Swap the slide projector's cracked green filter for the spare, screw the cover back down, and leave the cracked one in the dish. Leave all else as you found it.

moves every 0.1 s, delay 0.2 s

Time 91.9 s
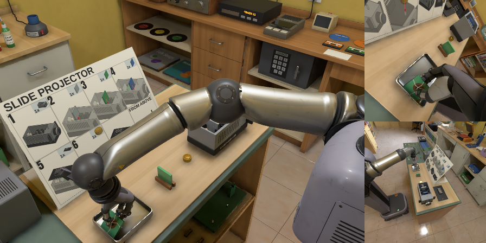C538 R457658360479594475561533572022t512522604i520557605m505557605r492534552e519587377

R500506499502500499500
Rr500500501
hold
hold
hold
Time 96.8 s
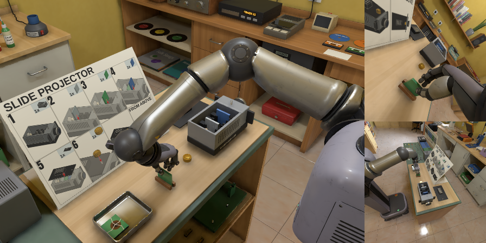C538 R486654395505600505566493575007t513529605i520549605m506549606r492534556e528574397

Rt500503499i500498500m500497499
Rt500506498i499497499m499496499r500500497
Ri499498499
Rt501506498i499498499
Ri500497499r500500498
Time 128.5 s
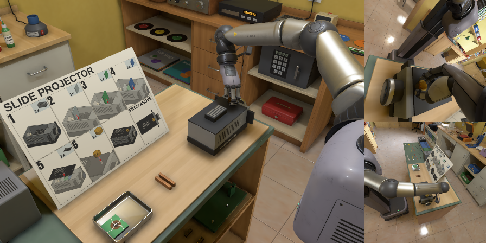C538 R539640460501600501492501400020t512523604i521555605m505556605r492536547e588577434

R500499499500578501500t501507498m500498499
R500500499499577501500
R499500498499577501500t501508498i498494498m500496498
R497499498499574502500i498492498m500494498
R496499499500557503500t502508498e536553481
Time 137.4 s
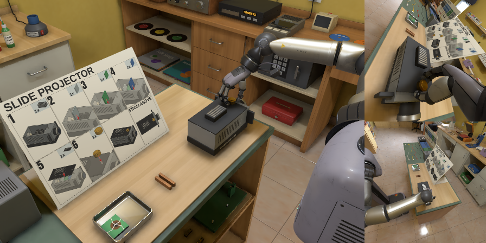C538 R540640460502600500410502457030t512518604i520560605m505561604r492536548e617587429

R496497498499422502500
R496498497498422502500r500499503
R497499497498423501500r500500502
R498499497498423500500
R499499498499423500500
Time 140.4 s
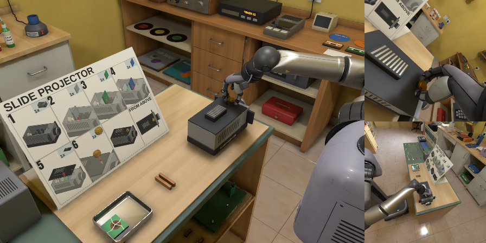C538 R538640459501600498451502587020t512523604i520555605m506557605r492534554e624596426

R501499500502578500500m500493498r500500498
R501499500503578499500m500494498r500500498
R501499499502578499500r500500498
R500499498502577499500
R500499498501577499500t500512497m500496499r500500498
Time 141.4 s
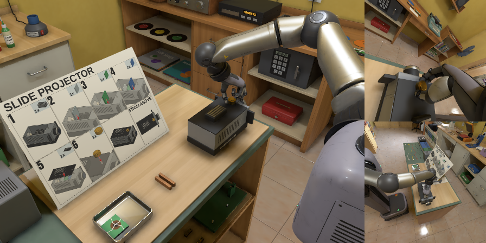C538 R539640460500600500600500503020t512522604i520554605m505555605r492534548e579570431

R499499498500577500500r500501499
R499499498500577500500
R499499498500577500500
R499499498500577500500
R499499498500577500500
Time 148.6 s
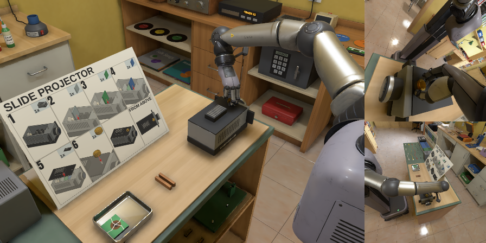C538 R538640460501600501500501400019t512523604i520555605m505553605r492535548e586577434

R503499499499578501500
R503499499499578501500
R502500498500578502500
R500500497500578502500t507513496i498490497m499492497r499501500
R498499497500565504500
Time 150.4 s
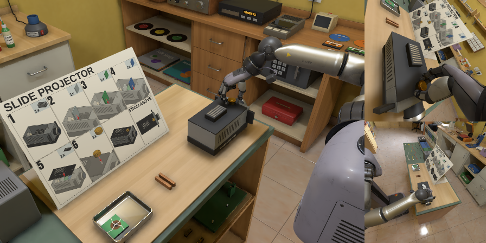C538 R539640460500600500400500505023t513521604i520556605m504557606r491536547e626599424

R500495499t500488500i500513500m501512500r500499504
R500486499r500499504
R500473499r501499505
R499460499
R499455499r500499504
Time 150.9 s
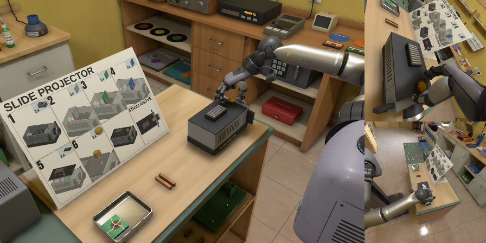C538 R539638460500600500400500505048t513509605i520570605m505570606r491535551e626599424

R499459499500499500500
R500470499t499500500
R500482499
hold
R499496499
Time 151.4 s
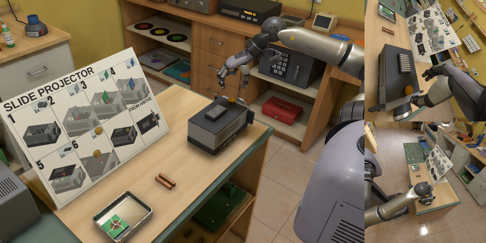C538 R539624460500600500400500504050t513508604i520571605m505571606r491534556e625595425

hold
hold
hold
hold
hold
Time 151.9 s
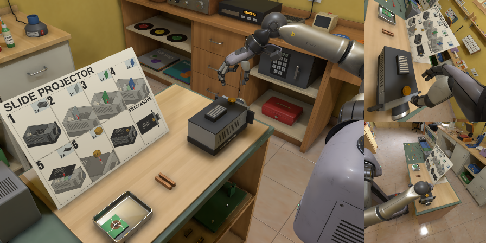C538 R539623460500600500400500504050t512508604i520571605m505571606r491534556e624595425

hold
hold
hold
hold
hold
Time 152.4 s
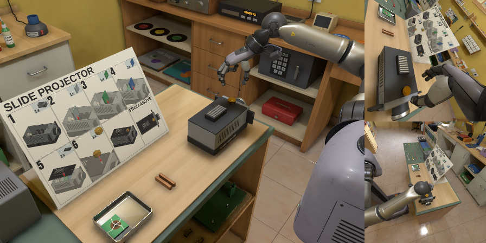C538 R539623460500600500400500504050t512508604i520571605m505571606r491534556e624595425

done
